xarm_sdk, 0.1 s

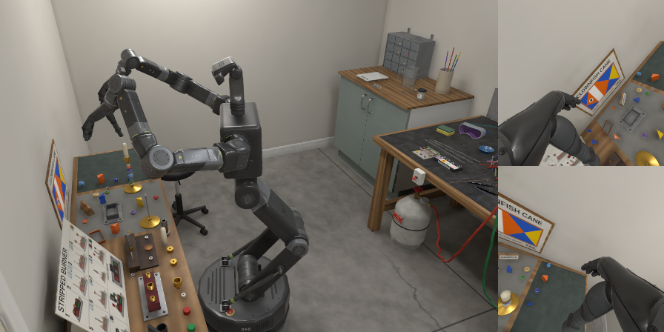R 582 -236 1271, 0 0 -100, 100 0 0, 96, tips 15 -12 123, 21 106 124, 4 106 125, -13 107 122, -28 104 102. L 513 193 1301, 0 0 -100, -100 0 0, 96, tips 15 12 123, 21 -106 124, 4 -106 125, -13 -107 122, -28 -104 102. Base. Camera 41 1548 1943, -5 -86 -51, -100 6 -1
right.set_servo_cartesian([581.7, -236.4, 1271.0, -179.8, -0.1, 89.9])
right.set_gripper_position(850)
right.move_thumb(14.9, -12.0, 123.1)
right.move_index(21.1, 105.6, 124.2)
right.move_middle(3.9, 106.3, 125.3)
right.move_ring(-12.6, 106.7, 121.6)
right.move_little(-28.2, 104.3, 102.2)
left.set_servo_cartesian([512.7, 193.1, 1301.4, 179.9, 0.0, -90.0])
left.set_gripper_position(850)
left.move_thumb(15.1, 12.0, 123.1)
left.move_index(21.1, -105.6, 124.2)
left.move_middle(4.0, -106.2, 125.3)
left.move_ring(-12.5, -106.9, 121.5)
left.move_little(-28.1, -104.4, 102.2)
base.move(0.0, 0.0, 0.0)

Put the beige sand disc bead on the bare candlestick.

right.set_servo_cartesian([580.0, -236.1, 1272.0, -179.8, -0.1, 90.0])
left.set_servo_cartesian([511.0, 193.5, 1302.2, 180.0, 0.0, -89.9])
base.move(36.1, -34.1, 0.5)
